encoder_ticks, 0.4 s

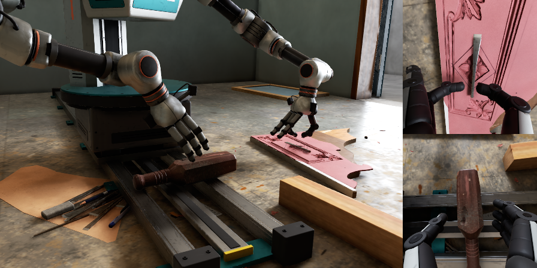R joints -6 61 -57 132 13 -43 110, 333 -220 139, 32 42 -85, 80 -60 0, 87, tips 0 -53 145, 23 51 147, 0 51 147, -23 51 147. L joints 45 36 -69 63 -110 70 67, 532 264 65, -10 -11 -99, 71 69 -15, 19, tips 0 20 129, 23 -94 136, 0 -17 130, -23 -94 136. Torso joints 129. Base. Camera 741 -1034 407, -40 88 -25, 91 41 1
1979,2747,1398,3545,2199,1554,3295,87,0,-53,145,23,51,147,0,51,147,-23,51,147,2556,2459,1260,2768,793,2844,2815,19,0,20,129,23,-94,136,0,-17,130,-23,-94,136,129,0,0,2048

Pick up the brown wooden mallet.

1965,2691,1393,3445,2179,1608,3267,87,0,-53,145,23,52,147,0,52,147,-23,52,147,2595,2486,1230,2966,735,2893,2880,18,0,18,129,23,-100,131,0,-18,131,-23,-100,131,129,0,0,2048
